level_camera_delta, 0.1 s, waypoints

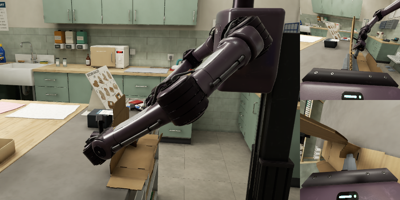R -57 482 1108, -39 64 -67, -21 64 74, 0. L -128 374 939, 14 7 99, 99 -3 -14, 2. Base. Camera 517, 0 26 97, 100 -2 0

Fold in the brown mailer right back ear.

R482496482505496503500 L501506498499499498498 B500500500
